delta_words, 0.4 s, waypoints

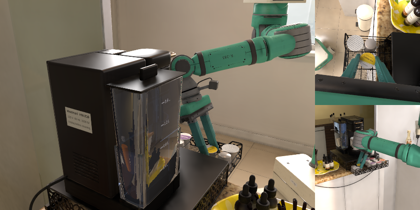R 160 439 769, 33 91 -26, -63 0 -78, 49. Camera 490, 0 35 94, 100 1 0

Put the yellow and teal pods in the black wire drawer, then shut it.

R right 0 open 23
